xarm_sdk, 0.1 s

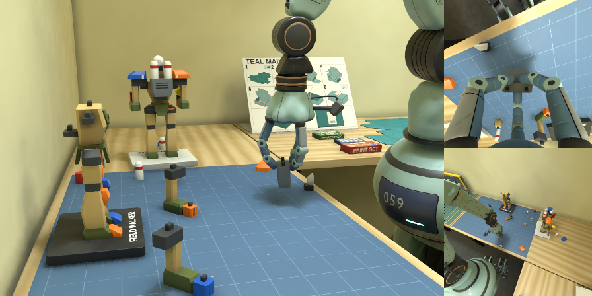R 260 -114 861, -2 -3 -100, 91 42 -3, 23, tips 0 -17 144, 13 4 145, -25 13 146. Base. Camera 776 585 1099, -45 -86 -23, -89 46 0
arm.set_servo_cartesian([260.5, -113.8, 861.3, -178.3, 1.0, 114.7])
arm.set_gripper_position(137)
arm.move_thumb(0.0, -16.6, 144.2)
arm.move_index(12.6, 4.0, 144.6)
arm.move_middle(-25.0, 13.4, 146.4)
base.move(0.0, 0.0, 0.0)

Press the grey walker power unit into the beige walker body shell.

arm.set_servo_cartesian([294.1, -107.6, 901.3, -178.3, 1.0, 116.7])
arm.set_gripper_position(48)
arm.move_thumb(0.0, -12.1, 141.8)
arm.move_index(1.8, 4.6, 140.5)
arm.move_middle(-9.2, 5.3, 140.4)
base.move(0.1, -0.1, 0.0)
